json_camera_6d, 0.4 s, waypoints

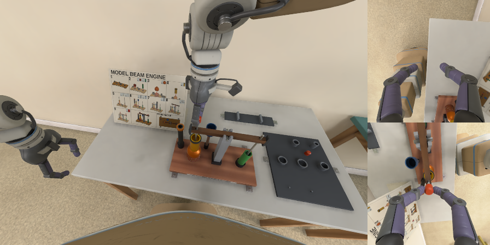R 45 -14 414, 1 62 78, -34 74 -59, 13, tips 0 -15 145, 0 15 146. L -372 132 447, 0 62 78, 8 -78 62, 47, tips 0 32 146, 0 -31 147. Base. Head 0 52. Camera 1385, 0 -62 -79
{"right": {"position": [0.045, -0.014, 0.414], "rotation": [0.942, 0.259, -0.214, -0.336, 0.737, -0.587], "gripper": 0.013, "thumb": [0.000, -0.015, 0.145], "index": [0.000, 0.015, 0.146]}, "left": {"position": [-0.372, 0.132, 0.447], "rotation": [-0.997, -0.061, 0.044, 0.075, -0.781, 0.620], "gripper": 0.047, "thumb": [0.000, 0.032, 0.146], "index": [0.000, -0.031, 0.147]}, "base": [0.000, 0.000, 0.000], "head": [0.000, 0.900]}

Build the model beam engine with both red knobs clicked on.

{"right": {"position": [0.042, -0.007, 0.423], "rotation": [0.938, 0.274, -0.212, -0.346, 0.731, -0.588], "gripper": 0.000, "thumb": [0.000, -0.003, 0.141], "index": [0.000, -0.002, 0.139]}, "left": {"position": [-0.371, 0.132, 0.447], "rotation": [-0.997, -0.057, 0.048, 0.075, -0.782, 0.619], "gripper": 0.047, "thumb": [0.000, 0.032, 0.146], "index": [0.000, -0.032, 0.147]}, "base": [0.000, 0.000, -0.001], "head": [-0.003, 0.900]}
